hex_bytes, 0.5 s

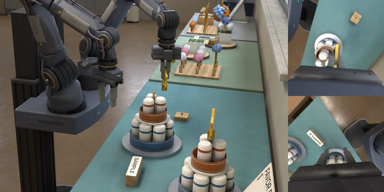R -111 541 1339, 0 100 0, -72 0 70, 49. L 100 513 1554, 0 100 0, 99 0 14, 8. Base. Camera 781, 1 36 93, 100 -3 0

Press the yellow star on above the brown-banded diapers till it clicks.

8057FF7FE8008008008DA55662662080280CBEBFFF800800800
